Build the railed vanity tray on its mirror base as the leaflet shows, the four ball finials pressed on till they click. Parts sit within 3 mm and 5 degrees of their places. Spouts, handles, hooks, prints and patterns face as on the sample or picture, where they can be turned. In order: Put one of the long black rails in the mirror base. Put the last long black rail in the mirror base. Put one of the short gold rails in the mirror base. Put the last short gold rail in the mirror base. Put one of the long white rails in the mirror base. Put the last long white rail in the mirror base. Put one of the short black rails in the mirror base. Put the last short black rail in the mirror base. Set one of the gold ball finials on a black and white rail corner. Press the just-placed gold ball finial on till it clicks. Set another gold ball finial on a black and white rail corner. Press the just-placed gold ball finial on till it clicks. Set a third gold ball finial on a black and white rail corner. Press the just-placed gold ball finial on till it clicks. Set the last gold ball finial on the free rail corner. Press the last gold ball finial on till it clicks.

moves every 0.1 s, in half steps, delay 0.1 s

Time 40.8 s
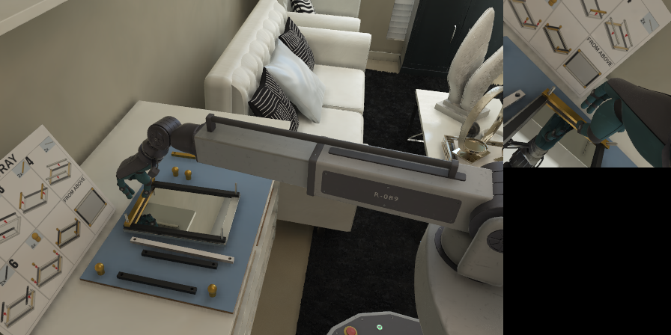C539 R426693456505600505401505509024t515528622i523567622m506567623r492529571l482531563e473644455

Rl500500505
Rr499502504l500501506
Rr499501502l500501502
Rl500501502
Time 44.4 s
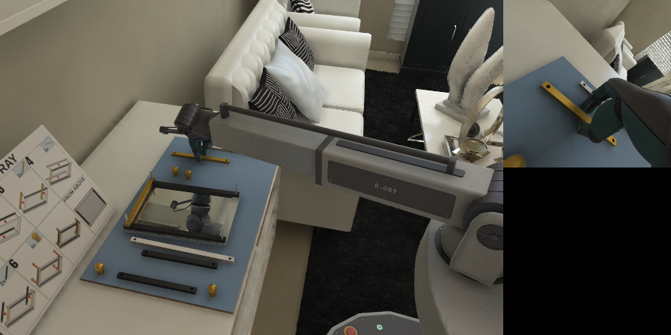C539 R461705517503600498514502599024t515528622i523567623m506567623r491532579l482532570e480657485

Rt500502499i500496499m500499500
Rt500506500i500493499m500495500
hold
Rm500495500
Rt500505500i500497499m500495500
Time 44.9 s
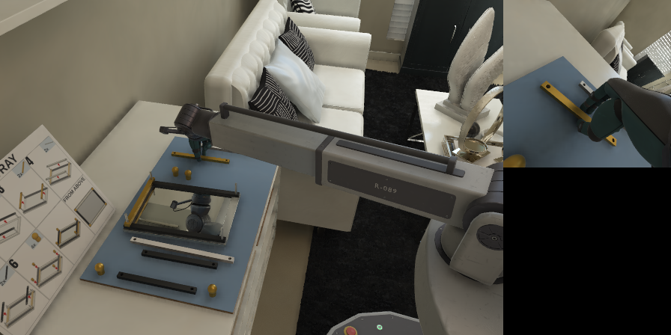C539 R461705517503600498514502599014t515533622i523561623m506563623r491532579l482532570e480656485

Rt500500499i500502500m500495500
Rm500495500
Rt500504498i500501500m500499499r500499499
Rt501509498i500498500m500499499r500499496l501500497
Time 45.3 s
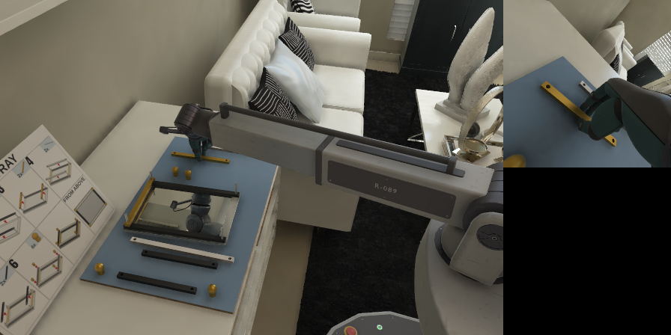C539 R461705517503600498514502599013t515532622i524562622m507559623r491532579l482532570e480656485

Rl501499496
Rt501507499m499497499r500499496l502499496
Rt500505498m499496498r500499496l501499496
Rr500499496l501499496
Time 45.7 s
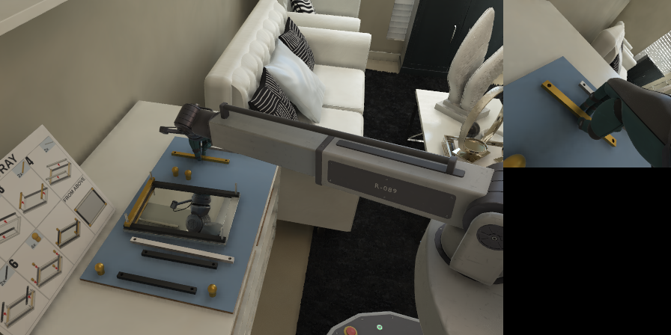C539 R461705517503600498514502599011t515535622i524562623m507560623r491531575l482531567e480656485

Rt500505498r500499496
R498510501r500499496l501500498
R498516501
Rm500497499r500500496l501501499
